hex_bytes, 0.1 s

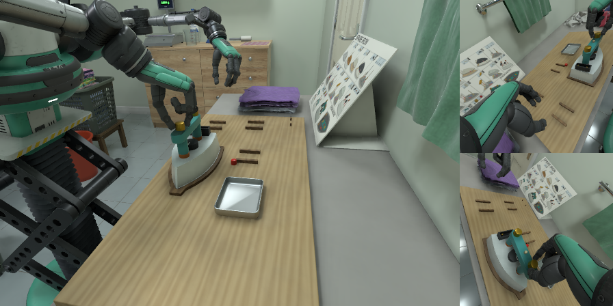R -116 207 526, 3 100 1, 91 -3 40, 9, tips 15 29 124, 16 62 126, 7 43 74, -10 40 66, -21 39 59. L -33 208 871, -17 96 -20, -75 0 67, 36, tips 15 -21 125, 24 -73 126, 7 -72 126, -10 -40 66, -21 -39 59. Base. Camera 364, -2 48 88, 100 4 0

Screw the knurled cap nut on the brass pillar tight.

8008008007FE7FA8A8FFF8018387F58127B57EA8017FF7F18008008008008008008008008008008008009F0800800800800800800800800800800800800800800800800800800
